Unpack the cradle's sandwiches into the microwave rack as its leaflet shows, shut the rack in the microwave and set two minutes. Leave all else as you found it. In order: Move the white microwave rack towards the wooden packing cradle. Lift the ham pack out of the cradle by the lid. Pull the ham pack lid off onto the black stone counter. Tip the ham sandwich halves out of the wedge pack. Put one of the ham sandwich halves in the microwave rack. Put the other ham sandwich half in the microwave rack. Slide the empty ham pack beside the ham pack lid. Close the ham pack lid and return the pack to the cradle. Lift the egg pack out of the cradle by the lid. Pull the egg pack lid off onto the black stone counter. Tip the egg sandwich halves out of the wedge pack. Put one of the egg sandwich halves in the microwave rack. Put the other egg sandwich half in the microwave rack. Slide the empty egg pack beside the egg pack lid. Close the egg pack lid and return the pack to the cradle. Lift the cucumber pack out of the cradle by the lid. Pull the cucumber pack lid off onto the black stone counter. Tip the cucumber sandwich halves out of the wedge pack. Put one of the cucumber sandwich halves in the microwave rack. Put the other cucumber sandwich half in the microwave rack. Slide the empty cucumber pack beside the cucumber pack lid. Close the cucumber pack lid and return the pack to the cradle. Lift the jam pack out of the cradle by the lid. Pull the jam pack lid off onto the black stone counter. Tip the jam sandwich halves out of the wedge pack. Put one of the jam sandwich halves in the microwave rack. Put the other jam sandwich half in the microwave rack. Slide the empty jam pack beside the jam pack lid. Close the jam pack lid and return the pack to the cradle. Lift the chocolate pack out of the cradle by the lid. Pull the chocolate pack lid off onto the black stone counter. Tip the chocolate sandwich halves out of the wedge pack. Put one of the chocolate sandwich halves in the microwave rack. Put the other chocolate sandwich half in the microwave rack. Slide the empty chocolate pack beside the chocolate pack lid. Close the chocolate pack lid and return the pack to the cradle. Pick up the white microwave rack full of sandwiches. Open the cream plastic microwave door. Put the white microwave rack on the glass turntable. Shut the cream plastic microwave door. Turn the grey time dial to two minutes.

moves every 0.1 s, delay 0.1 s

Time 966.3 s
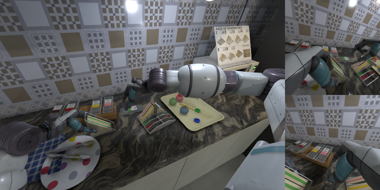C535 R477601377450585484468499595030t522522654i522589655m509554593e627554341 L442610345568569525536498407051t522478653i530406655m506406654e387633213 E466535

R494495461498500505500t500511500i501489500
R496496475498500503500t500512500i501494500
R497499487t500512499i501494500
R498499495t500503499i501495499
Rt501512496i502484495m500500498
